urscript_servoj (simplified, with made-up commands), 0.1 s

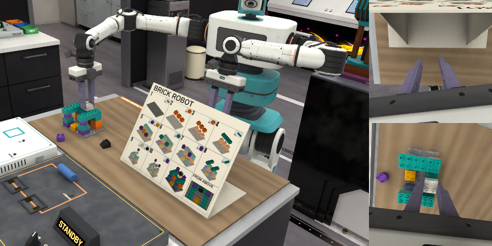R joints 100 67 -108 78 -84 83 106, 485 -489 105, 0 0 -100, -99 12 0, 31. L joints 101 28 -92 108 -91 87 75, 451 70 187, 21 -2 -98, -9 -100 0, 41. Torso joints 397. Base. Camera 1528 542 748, -79 -43 -44, -51 86 6
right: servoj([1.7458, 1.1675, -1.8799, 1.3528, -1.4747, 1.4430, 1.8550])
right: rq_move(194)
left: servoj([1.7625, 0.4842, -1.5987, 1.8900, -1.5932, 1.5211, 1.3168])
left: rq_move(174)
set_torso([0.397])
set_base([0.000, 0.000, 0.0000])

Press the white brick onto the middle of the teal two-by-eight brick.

right: servoj([1.7392, 1.1666, -1.8806, 1.3510, -1.4746, 1.4363, 1.8545])
right: rq_move(226)
